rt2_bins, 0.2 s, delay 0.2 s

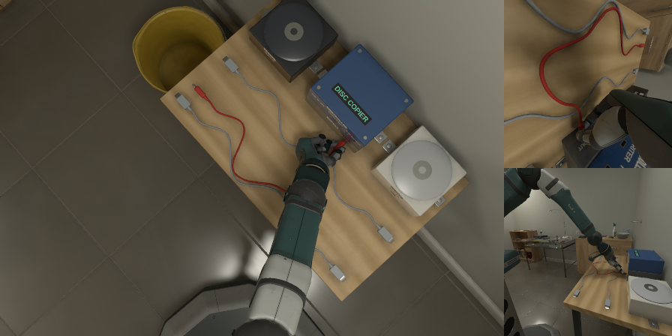R 21 -659 29, -61 -53 -59, 79 -40 -46, 0, tips 16 36 124, 16 56 126, 6 45 63. Base. Camera 135 -430 1373, 3 -9 -100, -94 -35 1

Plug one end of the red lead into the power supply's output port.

0 128 128 127 128 128 128 255 128 128 128 128 128 128 128 128 128 128 128 128
